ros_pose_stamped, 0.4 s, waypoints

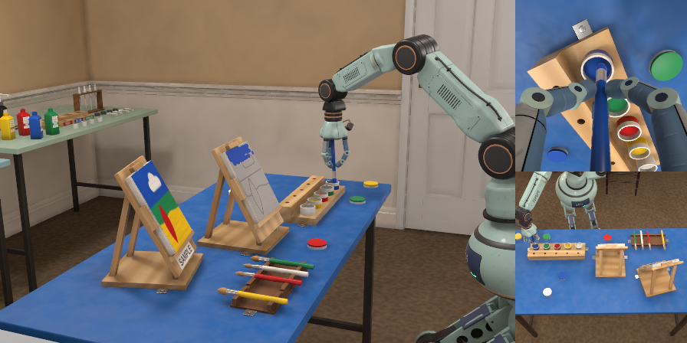R 419 -388 110, -3 1 -100, -36 93 2, 12, tips 0 -14 146, 12 6 145, -12 6 146. Base. Camera 427 1634 608, 12 -96 -25, -99 -12 -1
pose: {position: {x: 0.4186, y: -0.3883, z: 0.1102}, orientation: {x: 0.182, y: -0.983, z: -0.005, w: 0.012}}
gripper: {position: 0.0116}
thumb: {thumb_x: 0.0000, thumb_y: -0.0139, thumb_z: 0.1458}
index: {index_x: 0.0122, index_y: 0.0063, index_z: 0.1453}
middle: {middle_x: -0.0122, middle_y: 0.0063, middle_z: 0.1458}
base: {forward: 0.0000, left: 0.0000, turn_left: 0.000}

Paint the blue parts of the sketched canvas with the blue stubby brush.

pose: {position: {x: 0.4191, y: -0.3885, z: 0.1102}, orientation: {x: 0.182, y: -0.983, z: -0.006, w: 0.012}}
gripper: {position: 0.0000}
thumb: {thumb_x: 0.0000, thumb_y: -0.0095, thumb_z: 0.1471}
index: {index_x: 0.0091, index_y: 0.0053, index_z: 0.1467}
middle: {middle_x: -0.0081, middle_y: 0.0052, middle_z: 0.1471}
base: {forward: -0.0002, left: 0.0000, turn_left: 0.000}
